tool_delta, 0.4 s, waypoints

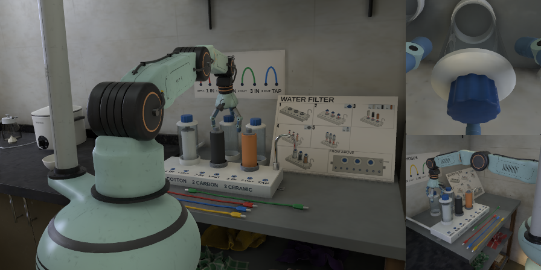R 88 353 1397, 5 99 14, -65 -7 76, 95, tips 0 -55 147, 48 27 146, -48 28 147. Base. Camera 495, -2 27 96, 100 6 0

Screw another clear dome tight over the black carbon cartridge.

R500500500500500500467t500511500i492495501m509495500 B500500500
